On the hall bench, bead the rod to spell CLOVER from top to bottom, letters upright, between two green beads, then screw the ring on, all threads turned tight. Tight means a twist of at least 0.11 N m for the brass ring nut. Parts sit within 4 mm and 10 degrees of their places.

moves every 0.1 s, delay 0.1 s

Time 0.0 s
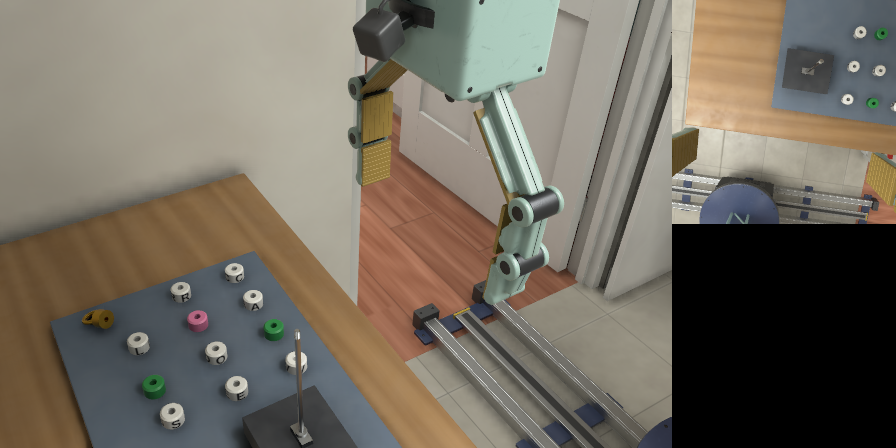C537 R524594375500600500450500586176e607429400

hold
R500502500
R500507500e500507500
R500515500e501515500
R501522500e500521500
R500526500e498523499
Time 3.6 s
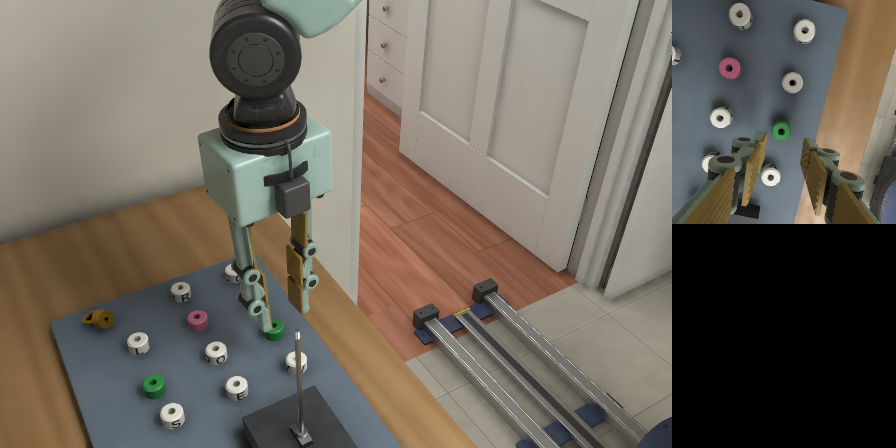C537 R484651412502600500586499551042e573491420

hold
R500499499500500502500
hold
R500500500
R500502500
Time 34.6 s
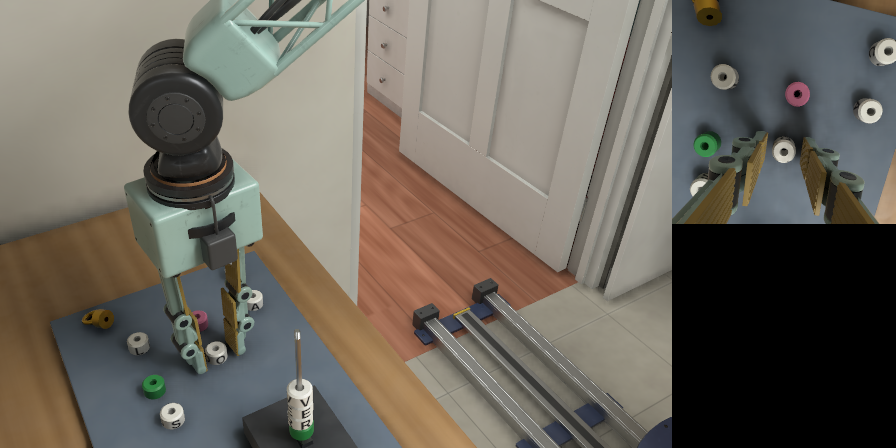C537 R466660403500600500582500557036e563508414

hold
hold
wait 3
R500486500
R501470498
R506455494
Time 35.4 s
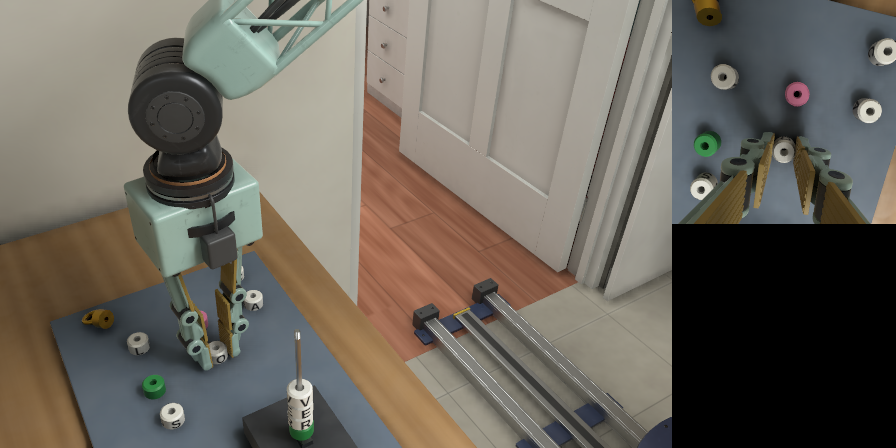C537 R466657403500600500582500557025e565505414

R510451488500501500500
R516452481500502499500
R520454475500503499500
R523458472500503498500
R524457471500503498500
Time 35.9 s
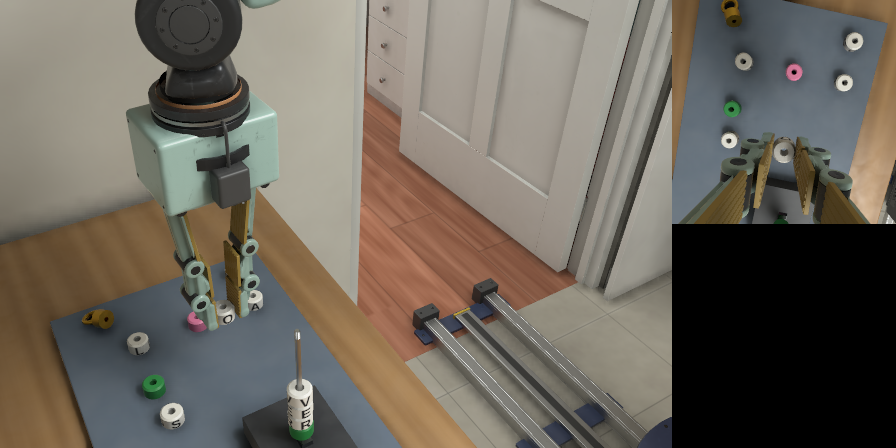C537 R474631393498600500584502554025e578486409

R524458471500503498500
R524460470500503498500
R527468468500502498500
R528478465500502498500
R525491469
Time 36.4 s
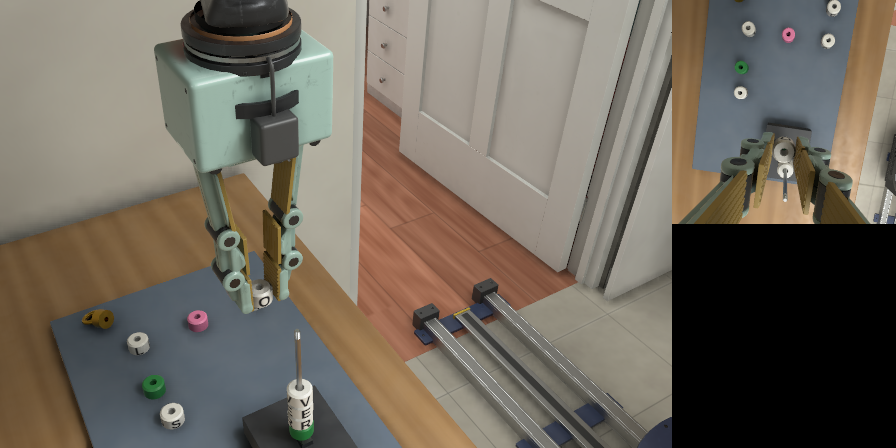C537 R488611377499600501587501550025e592472401

R519500477
R510504488
hold
hold
hold
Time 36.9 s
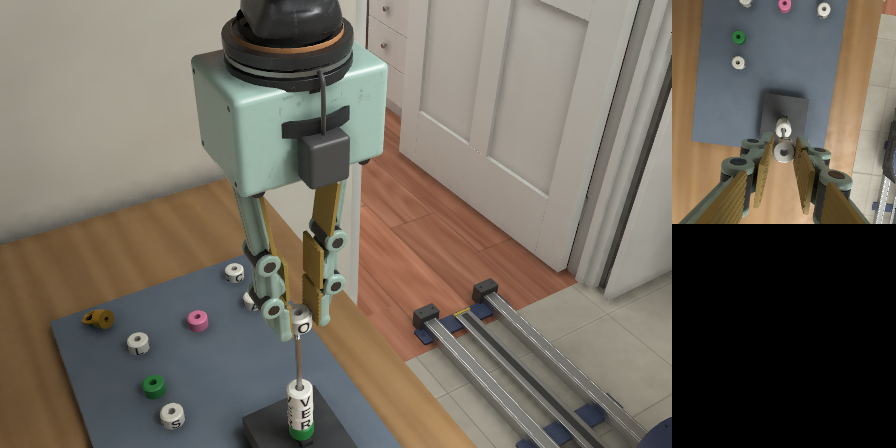C537 R495610369500600501587500549025e594470398

R500505500
R500509500
R499512500
R500512500
R500516500
